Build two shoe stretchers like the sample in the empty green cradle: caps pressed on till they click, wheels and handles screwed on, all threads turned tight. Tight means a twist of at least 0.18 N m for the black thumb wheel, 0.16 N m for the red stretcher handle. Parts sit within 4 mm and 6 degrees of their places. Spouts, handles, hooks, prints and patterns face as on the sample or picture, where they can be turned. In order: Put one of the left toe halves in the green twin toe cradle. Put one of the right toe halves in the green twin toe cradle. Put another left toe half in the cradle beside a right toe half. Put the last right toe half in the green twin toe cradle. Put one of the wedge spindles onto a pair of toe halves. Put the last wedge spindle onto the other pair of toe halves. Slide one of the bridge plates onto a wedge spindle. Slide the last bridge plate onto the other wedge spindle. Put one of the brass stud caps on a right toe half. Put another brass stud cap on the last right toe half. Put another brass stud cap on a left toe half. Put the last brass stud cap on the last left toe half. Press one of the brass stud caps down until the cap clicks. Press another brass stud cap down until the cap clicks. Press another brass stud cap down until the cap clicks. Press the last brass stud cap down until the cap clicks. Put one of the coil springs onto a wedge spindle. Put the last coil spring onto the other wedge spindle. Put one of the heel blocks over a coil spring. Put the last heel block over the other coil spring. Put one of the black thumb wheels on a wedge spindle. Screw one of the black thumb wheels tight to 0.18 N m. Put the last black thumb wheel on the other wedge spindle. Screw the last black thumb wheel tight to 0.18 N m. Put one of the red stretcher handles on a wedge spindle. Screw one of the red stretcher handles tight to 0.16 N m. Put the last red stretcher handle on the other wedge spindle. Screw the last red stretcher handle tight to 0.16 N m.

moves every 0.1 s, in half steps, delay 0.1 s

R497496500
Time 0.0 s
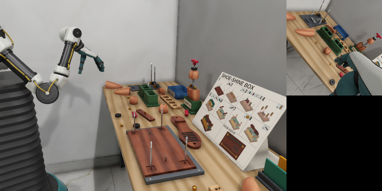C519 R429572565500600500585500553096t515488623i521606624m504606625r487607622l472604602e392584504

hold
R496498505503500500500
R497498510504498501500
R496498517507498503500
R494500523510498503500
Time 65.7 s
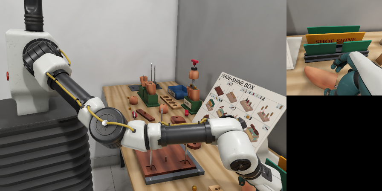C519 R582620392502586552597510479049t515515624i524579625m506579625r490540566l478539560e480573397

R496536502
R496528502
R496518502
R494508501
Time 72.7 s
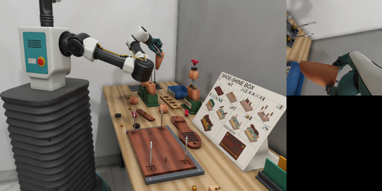C519 R527560630565576508511481598033t515524624i524569625m507573625r490543556l478542550e500563531

hold
hold
hold
hold
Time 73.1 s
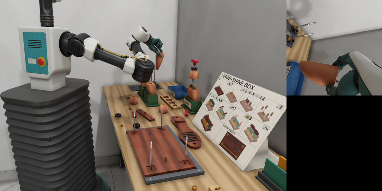C519 R528560628565576508511480597033t515524624i524569625m507573625r490543556l478542550e499564530

hold
hold
hold
R489500501498498499500
R479504501497496495500
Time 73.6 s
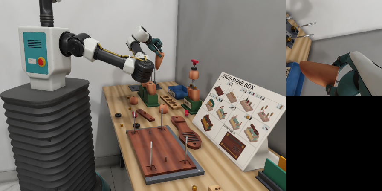C519 R528560629565576508511480597033t515524624i524569625m507573625r490543556l478542550e499564530

R466514501492494488500
R454526499487490484500
R443546501481484482500
R437558498479480478500
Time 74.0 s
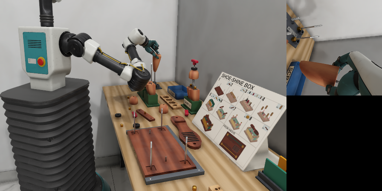C519 R522564628570571507505485599033t515524624i524569625m507573625r490543556l478542550e493578538

R438564501482482478500
R441562504485486480500i500490498
R447554509491486483500
R453544514495488483500
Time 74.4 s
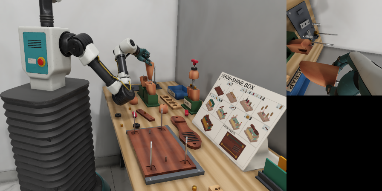C519 R509579629580560508490500599032t515524624i524569625m507573625r490543556l478542550e463607550

R466528511496492486500
R477516507496494492500t502528491i499491498
R488506503
hold
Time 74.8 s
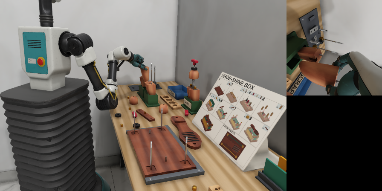C519 R503585631584553512484504599033t516524624i524569625m507573625r490543556l478542550e449613554

R497496500501500498500t501527492m498481493
hold
hold
hold
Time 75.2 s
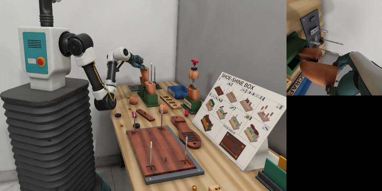C519 R503585631584553512484503599033t516523624i524569625m505573625r490543556l478542550e448614554

hold
R497496500
R499498502t501527491i500492498m500482493
hold
hold
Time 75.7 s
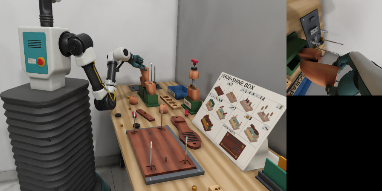C519 R503585631584553512484503599033t516523624i524569625m506573625r490543556l478542550e448614554

hold
R496502499
R496510499503500500500
R497522500
R500530503
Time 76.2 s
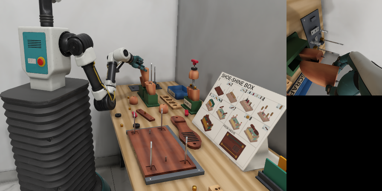C519 R503587631584553513484502599033t516523624i524569625m506573625r490543556l478542550e447614551

R501534506
R498532506
R498526506
R498516503
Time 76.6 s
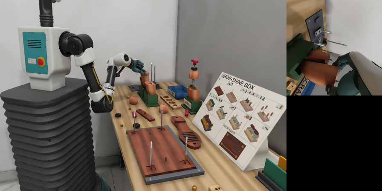C519 R503595633584553513484502599033t516523624i524569625m506573625r490543556l478542550e443615548

hold
hold
hold
R498498499506500499500t500521494i500495499m499486495
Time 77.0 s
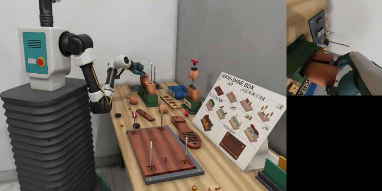C519 R504596633584553513484502599033t516523624i524569625m506573625r490543556l478542550e443615547

R498498499512500502500t499515496i501497499m499488496r500501499
R498502499519500505500t499512497i500499499m499490497
R498504499531500507500t500509498i500501500m500492498
R498508496541500510500t502508499i500502501m500493498
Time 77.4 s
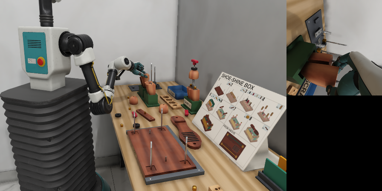C519 R504597633583553518484491598034t512522624i524569625m506574625r490543556l478542550e445615538

R498508496547500512500t504507499
R498508499542500511500t503507499m500494498r500499501l500500501
R497508500535500507500t501503500i499496499m500499501l501499502
R498508503525500504500t503502500i499497499r500499502
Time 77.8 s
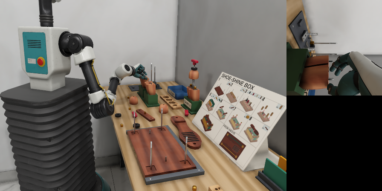C519 R504599633579552533486463592027t512527623i524570626m506567624r490543556l478542550e449611525

R499508504515500504500l501499502
R501506506507500503500i500499500m500499500r500499502
hold
Rr500500501l500500501
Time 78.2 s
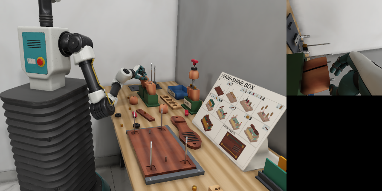C519 R503599633577549540486451586025t508527623i523567625m506567625r490542558l479541553e450609520

Rt507502501r500500501
R499498504500500500500l500500501
hold
Rt507503500i500499500m500499500
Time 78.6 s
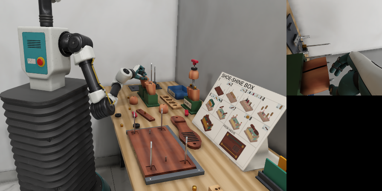C519 R503599633577549540486451586025t509527623i523567625m506567625r490542560l478541554e451609519

hold
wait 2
Rt506500500i500503500m501502500r500499502l501499501
Rt506492501i500510501m501510501r500500502l500500502
Rt506486502i500515501m500515501r500501504l500500503
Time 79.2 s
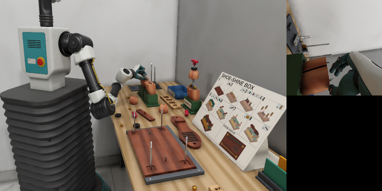C519 R503599633577549541486451586030t509525623i523570625m506569625r490541561l479540555e451609519

Rt506486501i500513500m500513500r499501503l500500503
Rt503490500r500500502
Rt501496500r500499501
Rt500499500r500499501l500500501
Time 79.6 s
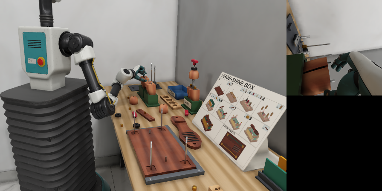C519 R503599633577549540486451586057t515510625i523582625m506582625r490541564l478540558e451609520

Rr500499501
R496492499r500499501l500499501
R490486497t500501500r500499501
R484474495l501499501
R476464491
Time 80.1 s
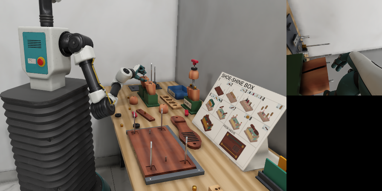C519 R502598632577549540486451586056t515511624i523582625m506582625r490540566l478539559e450609520

R475456490
R475458490
R479466491
R487476494
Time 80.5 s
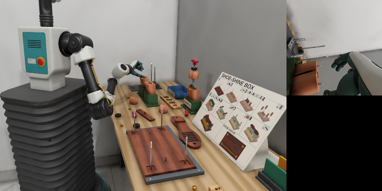C519 R498589630577549540486451586056t515511625i523582625m506582625r490540566l479539560e447611521

R491486498
hold
hold
hold
